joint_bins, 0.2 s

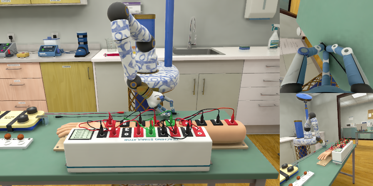R joints 27 55 13 135 77 34 -8, 328 120 814, -2 73 -68, 1 -68 -73, 6, tips 0 -15 147, 8 3 143, -9 3 143. Torso joints 581. Base. Camera 1356 -24 1297, -94 -1 -34, -1 100 -2

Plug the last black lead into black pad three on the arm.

128 128 128 128 128 128 128 0 128 128 128 126 128 127 129 128 129 128 128 128 128
